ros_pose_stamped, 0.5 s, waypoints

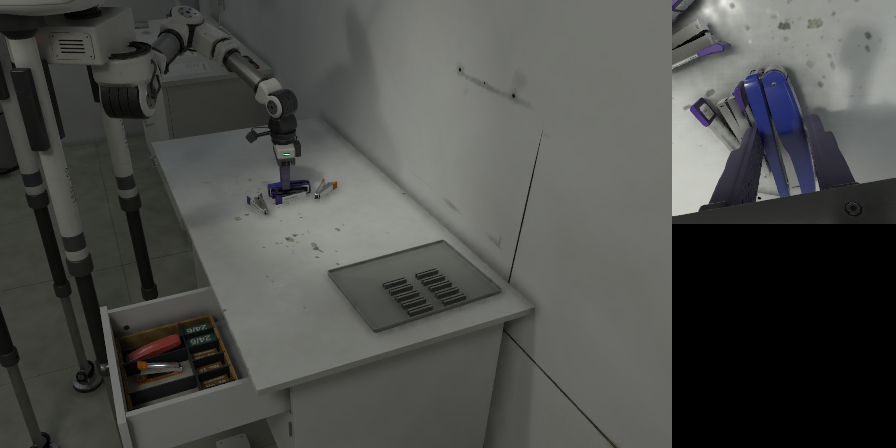R 557 193 178, -1 1 -100, -30 96 1, 35. Base. Camera 843 -1331 942, -8 86 -50, 100 9 0
pose: {position: {x: 0.5571, y: 0.1929, z: 0.1778}, orientation: {x: 0.149, y: -0.989, z: -0.004, w: 0.003}}
gripper: {position: 0.0349}
base: {forward: 0.0000, left: 0.0000, turn_left: 0.000}

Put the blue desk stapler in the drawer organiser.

pose: {position: {x: 0.5568, y: 0.1547, z: 0.2208}, orientation: {x: 0.183, y: -0.982, z: -0.038, w: 0.029}}
gripper: {position: 0.0314}
base: {forward: -0.0001, left: -0.0001, turn_left: 0.000}
